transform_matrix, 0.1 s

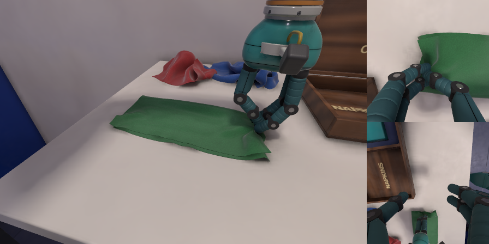R 410 -241 180, 1 0 -100, -100 8 -1, 70, tips 0 -44 146, 12 43 146, -12 42 147. L 460 -40 31, 0 0 -100, 7 100 0, 0, tips 0 -1 142, 12 -3 147, -12 6 142. Base. Head 14 34. Camera 194 22 194, 80 20 -57, 25 -97 0
right matrix: -0.085 -0.996 0.009 0.410 -0.996 0.085 -0.002 -0.241 0.001 -0.009 -1.000 0.180; gripper: 0.070; thumb: 0.000 -0.044 0.146; index: 0.012 0.043 0.146; middle: -0.012 0.042 0.147
left matrix: -0.998 0.070 -0.004 0.460 0.070 0.998 0.004 -0.040 0.004 0.003 -1.000 0.031; gripper: 0.000; thumb: 0.000 -0.001 0.142; index: 0.012 -0.003 0.147; middle: -0.012 0.006 0.142
base: 0.000 0.000 0.000
head: 0.248 0.601

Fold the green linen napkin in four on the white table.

right matrix: -0.085 -0.996 0.008 0.410 -0.996 0.085 -0.002 -0.241 0.001 -0.009 -1.000 0.180; index: 0.012 0.043 0.147; middle: -0.012 0.043 0.146
left matrix: -0.998 0.070 -0.003 0.460 0.070 0.998 0.003 -0.042 0.003 0.002 -1.000 0.027; thumb: 0.000 -0.017 0.132; index: 0.012 0.017 0.136; middle: -0.012 0.015 0.137
head: 0.248 0.599
